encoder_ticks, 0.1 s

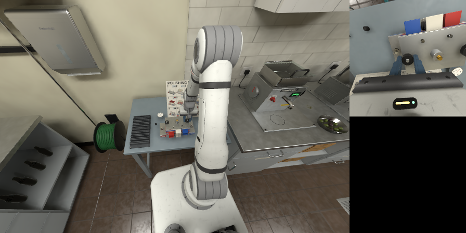R joints 10 27 126 0 27 2, 471 -73 966, -1 0 -100, 21 98 0, 29. Torso joints 594. Base. Camera -1 132 1620, 62 -15 -77, -23 -97 0
2162,2358,3479,2050,2359,2071,29,594,0,0,2048

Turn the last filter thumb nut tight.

2164,2358,3482,2055,2356,2378,0,594,0,0,2048
